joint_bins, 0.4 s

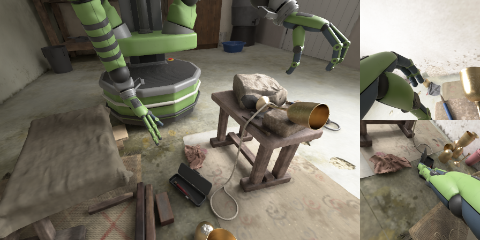R joints -8 73 -10 124 -1 -42 -23, 446 -109 139, -12 -7 -99, 89 44 -14, 31, tips 63 122 85, 27 162 112, 4 174 119. L joints 14 38 5 112 45 -44 -43, 708 386 429, 27 16 -95, -81 -50 -31, 77, tips 15 5 144, 23 -87 144, 6 -87 144. Torso joints 16. Camera 1074 -86 584, -81 20 -56, 26 96 -4

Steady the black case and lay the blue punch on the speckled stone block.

128 128 128 128 128 128 128 66 128 128 128 128 128 128 128 128 128 143 116 129 169 55 81 169 171 128 128 128 128 128 128 128 128 128 128
